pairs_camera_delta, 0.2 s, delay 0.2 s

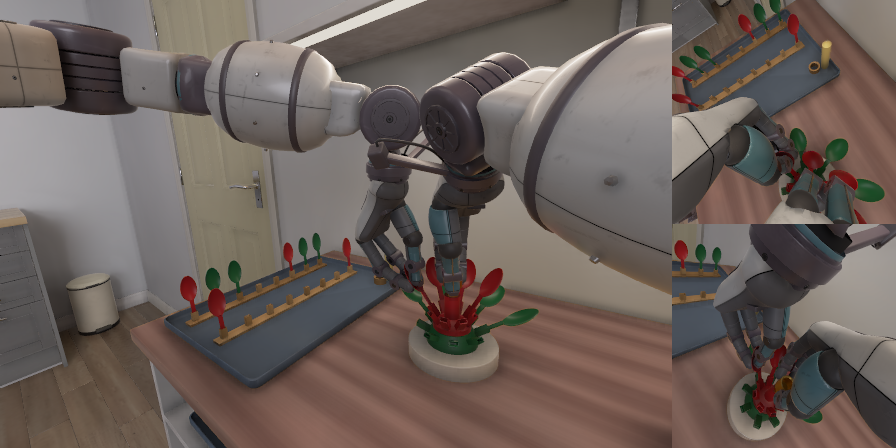R 170 77 481, 7 97 22, 32 -23 92, 17, tips 20 38 153, 33 74 153, 9 76 154. L 122 87 527, 47 88 -7, 61 -38 -69, 0, tips 24 -54 151, 38 -64 155, 12 -65 154. Base. Camera 323, -7 -97 -23

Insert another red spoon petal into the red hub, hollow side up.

R: position x=-3 y=-1 z=+3 rotation rx=+0.2 ry=-0.4 rz=+0.2 grip=-15 thumb thumb_x=+6 thumb_y=+24 thumb_z=-8 index index_x=-1 index_y=-10 index_z=-3 middle middle_x=+0 middle_y=-10 middle_z=-4 | L: position x=+5 y=+11 z=-4 rotation rx=-0.1 ry=+0.3 rz=-0.4 thumb thumb_x=+2 thumb_y=-26 thumb_z=-12 index index_x=-8 index_y=+17 index_z=-7 middle middle_x=-5 middle_y=+15 middle_z=-7
